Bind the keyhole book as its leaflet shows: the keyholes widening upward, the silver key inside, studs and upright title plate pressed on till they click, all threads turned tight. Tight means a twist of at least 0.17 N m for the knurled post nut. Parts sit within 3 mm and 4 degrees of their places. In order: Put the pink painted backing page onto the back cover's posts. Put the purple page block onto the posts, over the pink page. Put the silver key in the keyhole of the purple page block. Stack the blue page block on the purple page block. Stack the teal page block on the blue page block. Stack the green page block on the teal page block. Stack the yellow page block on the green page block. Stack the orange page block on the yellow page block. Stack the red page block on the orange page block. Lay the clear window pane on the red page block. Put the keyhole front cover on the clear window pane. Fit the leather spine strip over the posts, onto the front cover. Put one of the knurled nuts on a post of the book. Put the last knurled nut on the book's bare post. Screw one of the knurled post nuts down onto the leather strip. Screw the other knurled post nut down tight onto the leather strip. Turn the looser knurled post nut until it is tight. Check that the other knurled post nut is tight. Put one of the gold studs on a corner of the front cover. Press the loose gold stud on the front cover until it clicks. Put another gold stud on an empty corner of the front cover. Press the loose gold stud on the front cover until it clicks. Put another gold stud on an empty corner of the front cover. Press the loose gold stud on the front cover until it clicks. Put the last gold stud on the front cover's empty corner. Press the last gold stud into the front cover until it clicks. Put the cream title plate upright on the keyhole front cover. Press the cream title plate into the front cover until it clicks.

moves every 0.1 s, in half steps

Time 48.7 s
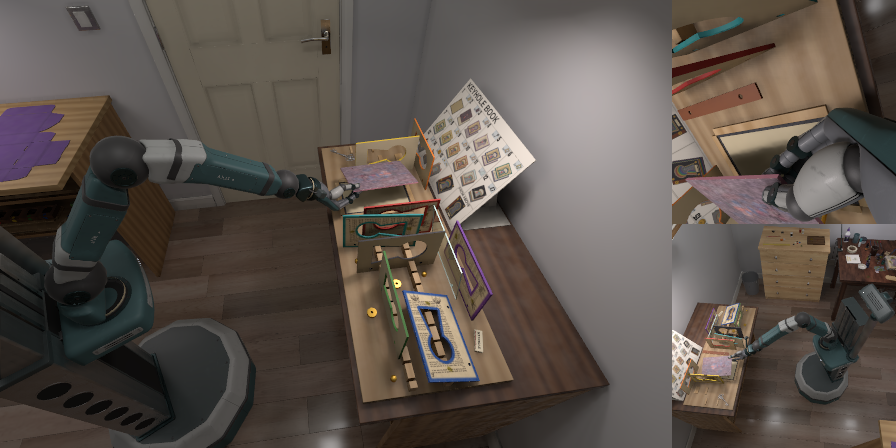C550 R513675425585497552508599492000t516539624i524552625m507553625e398601370

R500522500
hold
hold
hold
R498500500
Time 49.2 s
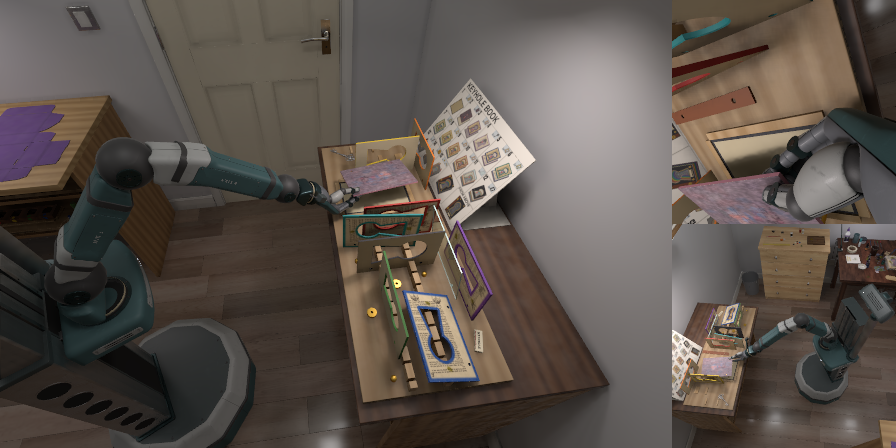C550 R513678425585497552508599492000t516539624i524552625m507553625e399602370

R496500501
R496502501
R498506501
R500510500
R500510500
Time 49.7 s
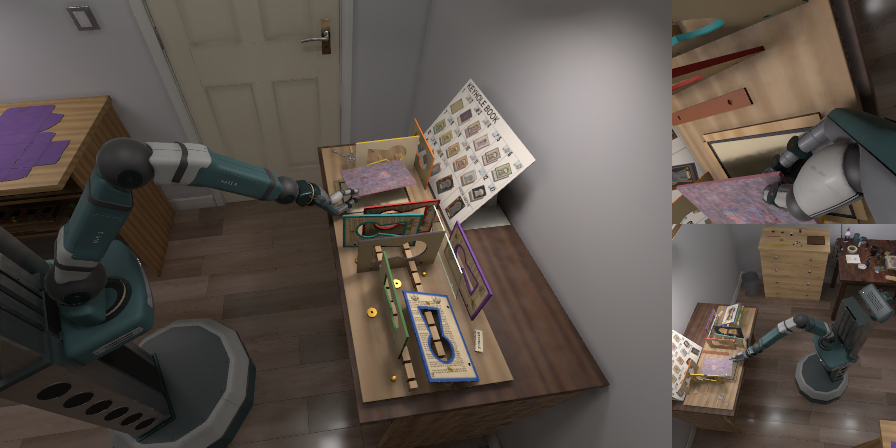C550 R513680425585497552508599492000t516539624i525552625m507553625e400602371

R500510500
R498510501
R494508501
R486502499498498500500
R484500500
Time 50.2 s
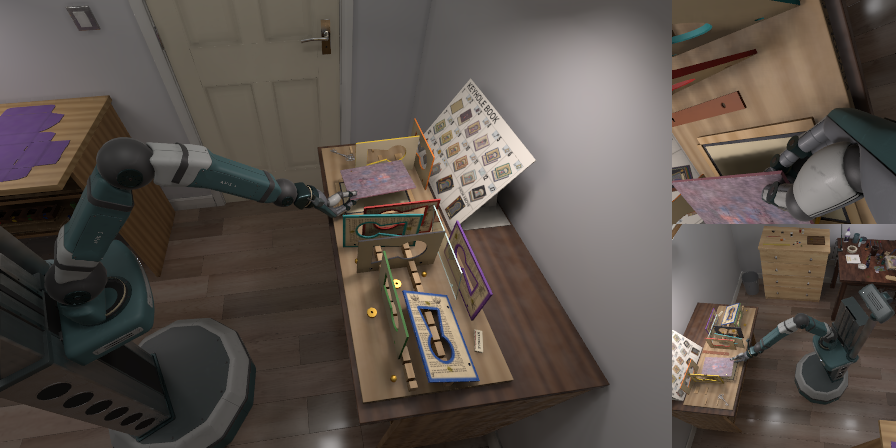C550 R511681425585497553508599492000t517539624i525553625m507552625e399602371

R484498500
R487500501
R491500502
R493500503
R494500501500500498500
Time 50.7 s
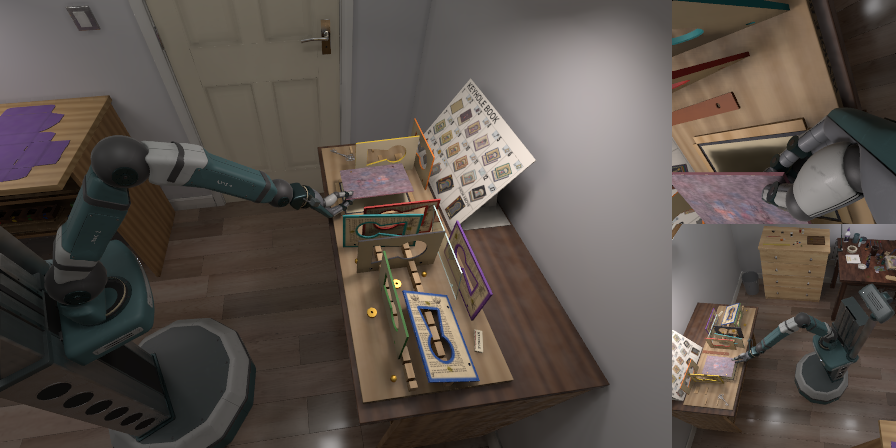C550 R508681425584497553509599492000t517539624i525553625m507553625e398601370

R498500501
R501500502500500500500
hold
hold
hold
